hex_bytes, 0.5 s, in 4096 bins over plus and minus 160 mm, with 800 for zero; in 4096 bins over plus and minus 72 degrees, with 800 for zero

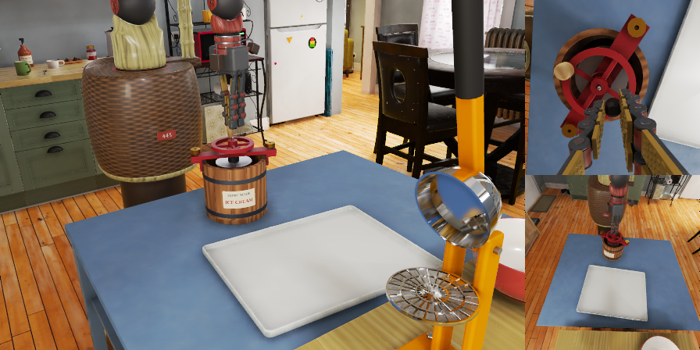R -85 316 1131, 0 100 -1, 72 -1 -70, 17. Base. Camera 1435, -1 38 92, 100 3 0

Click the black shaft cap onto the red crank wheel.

8767467BF800800800F0A800800800
